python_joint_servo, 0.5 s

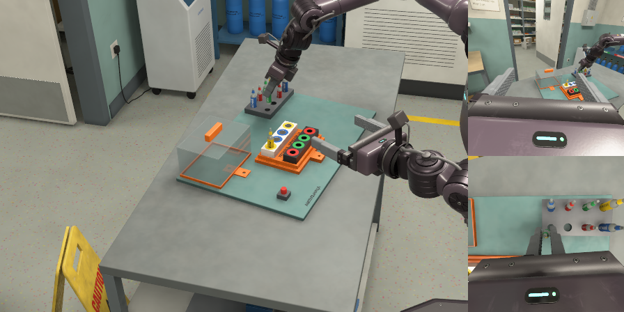R joints 104 56 -115 84 -59 -8 -46, 623 -391 104, 40 -12 -91, -29 -96 0, 14. L joints -8 37 50 143 -67 12 -103, 425 219 375, 73 -68 -7, -69 -73 -3, 110. Torso joints 740. Base. Camera 454 1279 1087, 14 -80 -59, -99 -13 -5
right.servo_j([1.808, 0.985, -2.010, 1.462, -1.028, -0.147, -0.810])
right.gripper.move(0.014)
left.servo_j([-0.137, 0.643, 0.868, 2.501, -1.162, 0.207, -1.802])
left.gripper.move(0.110)
torso.move(0.740)
base.move(0.000, 0.000, 0.000)

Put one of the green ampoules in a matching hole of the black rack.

right.servo_j([1.888, 0.991, -1.994, 1.785, -1.105, -0.195, -0.697])
right.gripper.move(0.011)
left.servo_j([-0.138, 0.642, 0.866, 2.499, -1.161, 0.206, -1.804])
